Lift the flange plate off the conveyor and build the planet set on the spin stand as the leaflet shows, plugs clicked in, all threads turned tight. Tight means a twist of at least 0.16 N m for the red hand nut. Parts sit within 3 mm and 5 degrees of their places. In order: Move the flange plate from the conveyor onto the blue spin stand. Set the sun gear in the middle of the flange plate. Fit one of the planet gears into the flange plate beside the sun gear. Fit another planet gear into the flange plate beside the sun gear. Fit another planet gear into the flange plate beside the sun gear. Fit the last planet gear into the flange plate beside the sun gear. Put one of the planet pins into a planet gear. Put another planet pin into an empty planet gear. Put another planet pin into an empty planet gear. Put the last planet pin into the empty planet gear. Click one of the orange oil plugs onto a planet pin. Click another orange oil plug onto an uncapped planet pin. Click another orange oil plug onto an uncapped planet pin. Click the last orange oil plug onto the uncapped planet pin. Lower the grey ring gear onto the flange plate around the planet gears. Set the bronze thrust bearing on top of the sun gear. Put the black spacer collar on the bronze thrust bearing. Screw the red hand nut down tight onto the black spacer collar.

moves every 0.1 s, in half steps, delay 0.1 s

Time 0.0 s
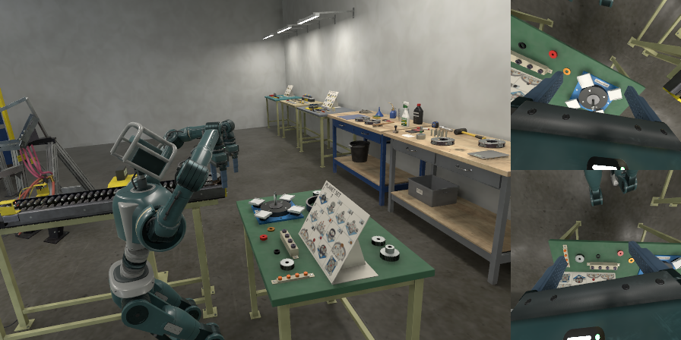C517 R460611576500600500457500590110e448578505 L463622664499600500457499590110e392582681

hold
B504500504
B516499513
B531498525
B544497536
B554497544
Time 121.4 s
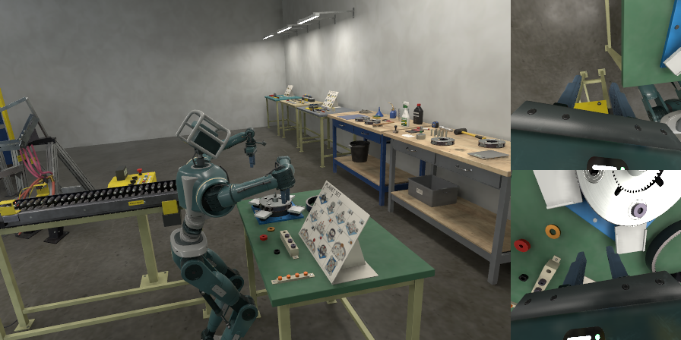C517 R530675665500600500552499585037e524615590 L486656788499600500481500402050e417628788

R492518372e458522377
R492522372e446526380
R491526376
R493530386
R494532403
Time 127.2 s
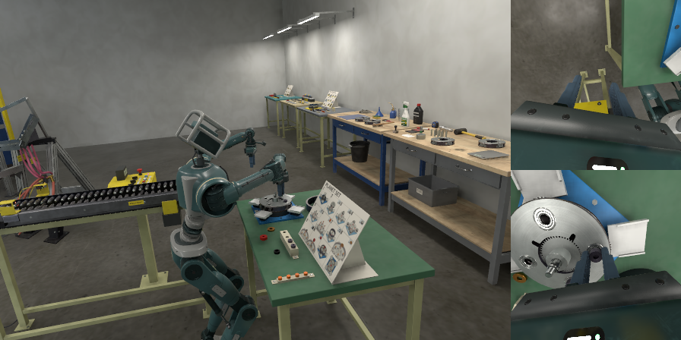C517 R528684716500600500552500586021e516622642 L486656788499600500481500402050e417629788

R502504500
hold
hold
R500500500
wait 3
R500500500500500500512
hold
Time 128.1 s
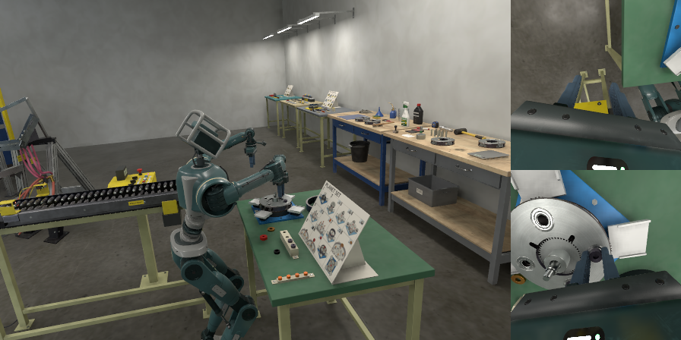C517 R528685716501600500552499586026e517623642 L486656788499600500481500402050e417629788

hold
hold
R500490500
R502468500
R504442491500500500504
R501420471
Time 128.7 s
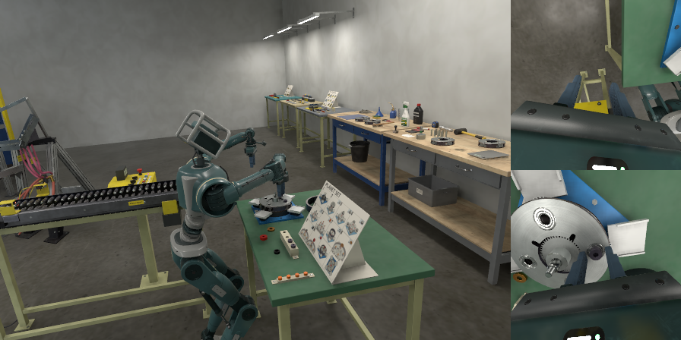C517 R528680716501600500552499586034e516619641 L486656788499600500481500402050e417629788

R501416446
R500434413
R500458388
R503482373
R502500370e517488372
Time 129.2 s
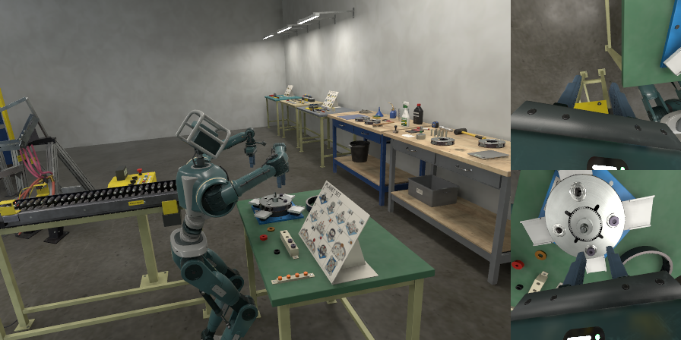C517 R528664698501600501552499586037e521610623 L486656788499600500481500402050e417629788

R502510370
R502516370498500500500
R502522370
R502526370
R502528371e469524378
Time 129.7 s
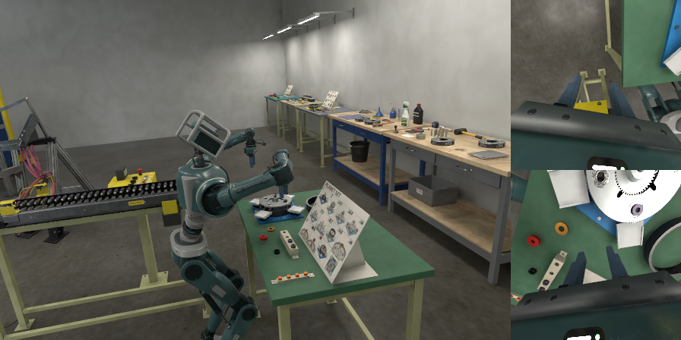C517 R528667659501600501552499586037e521613581 L486656788499600500481500402050e417629788

R502532370e457528379
R500536372498500500500e448536385
R503540373
R503542375
R499542385
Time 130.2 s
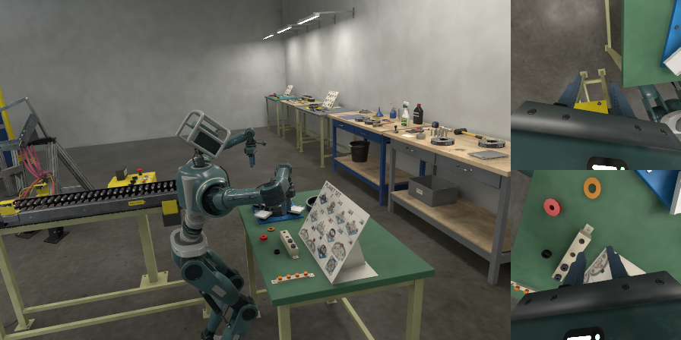C517 R529675628500600501552499586037e510620555 L486656788499600500481500402050e417629788

R500540403
R501536423
R502530442
R501528456
R499534465
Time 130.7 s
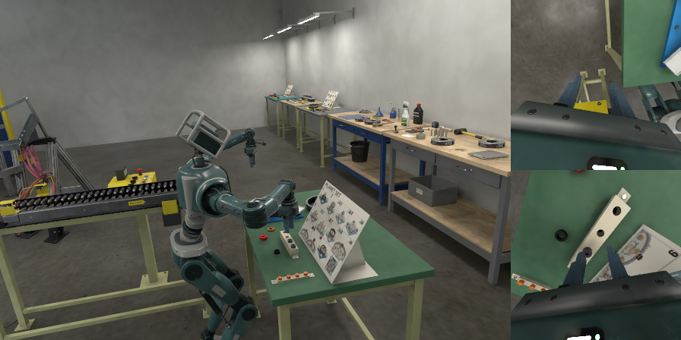C517 R528685604500600501551500586037e493632538 L486656788499600500481500402050e417629788

R500540475
R501542487
R501536498
R500520500
hold
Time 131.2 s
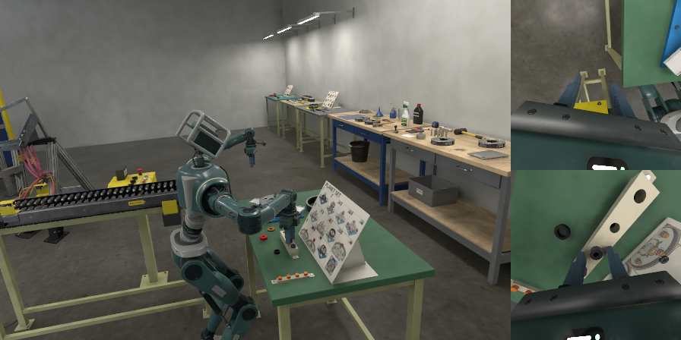C517 R528695598500600500551500586037e489635535 L486656788499600500481500402050e417629788

hold
R499504502
R497504503500500500463
hold
hold
hold
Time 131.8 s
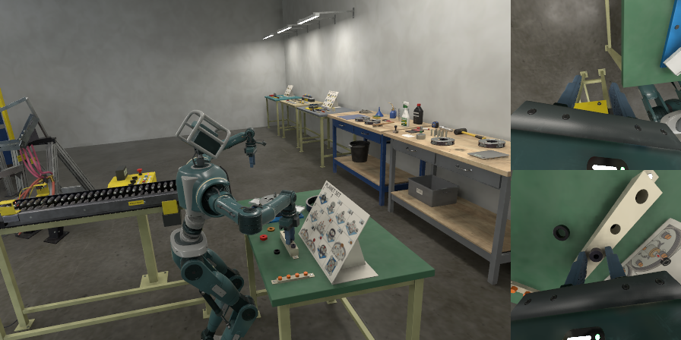C517 R528695598500600500551500586024e489635535 L486656788499600500481500402050e417629788

hold
hold
R500500502
R500478502
R499452502
R496438509
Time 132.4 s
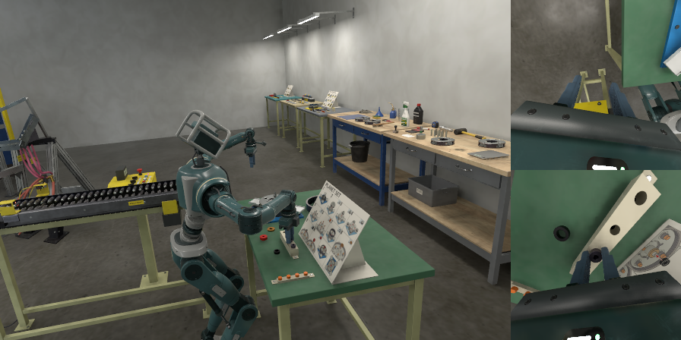C517 R528694599500600500551500586021e489635535 L486656788499600500481500402050e417629788

R494438524
R488442559e540462527
R483448587
R478454609
R475462618
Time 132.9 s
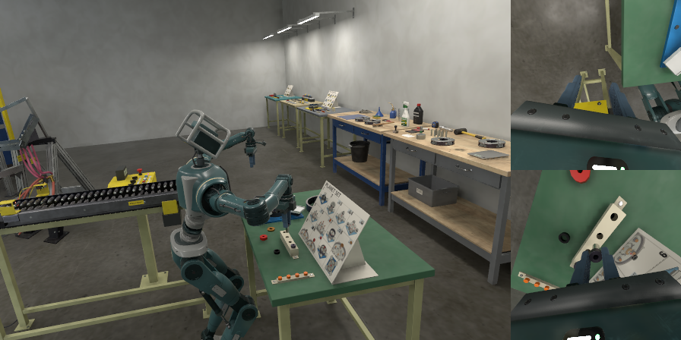C517 R526678610500600500552500586021e497627541 L486656788499600500481500402050e417628788

R472468623
R473472627e567448609
R473476627e556450616
R473480627e546458622
R473486629e536468625
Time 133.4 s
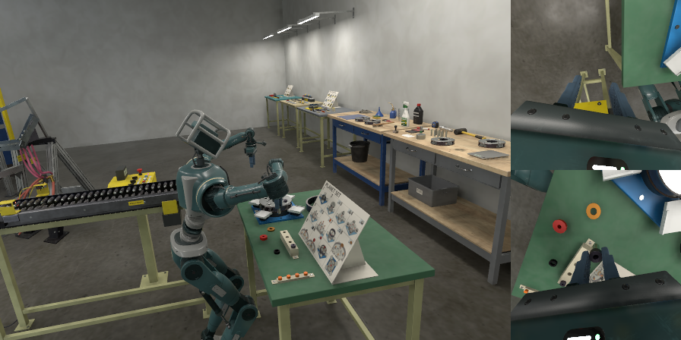C517 R519669643500600499552501586021e516613569 L486656788499600500481500402050e417628788

R473490629e525476628
R472496625e515484624
R474502616502500501500e506492618
R479510596
R486516574
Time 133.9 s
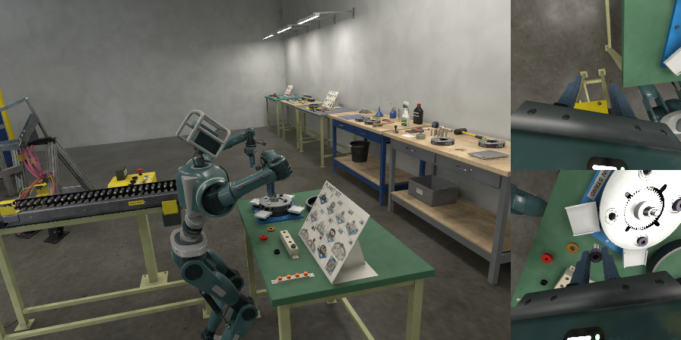C517 R511668679500600499552501586021e522607608 L486656788499600500481500402050e417629788

R494526549
R497534528
R499524511
hold
R500500500
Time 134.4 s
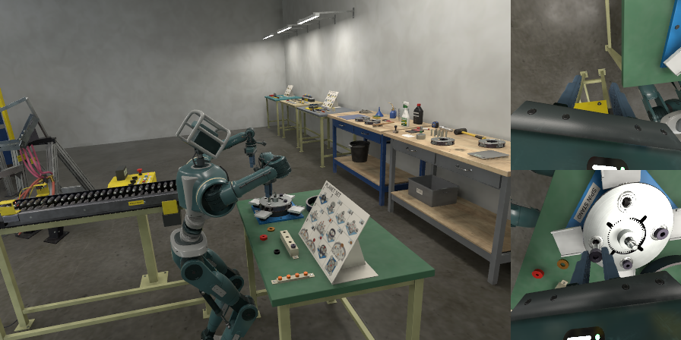C517 R509674689500600500552500586021e523610615 L486656788499600500481500402050e417629788

hold
hold
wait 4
R499512502
R497524503
R498528500
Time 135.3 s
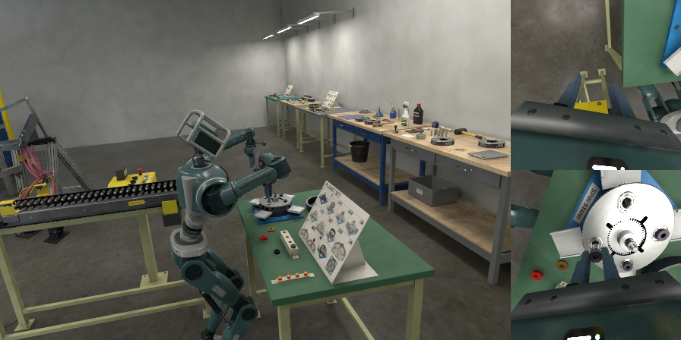C517 R509676689500600500552500586021e523610616 L486656788499600500481500402050e417629788

R500526500
R500526500
R500526500
R500526500
R500526500
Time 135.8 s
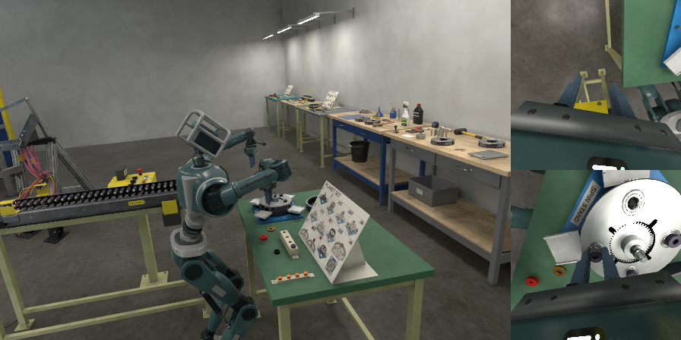C517 R509683689500600500552500586021e524614616 L486656788499600500481500402050e417629788

R500516500
hold
hold
R500500500
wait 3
R500500500500500500512
hold
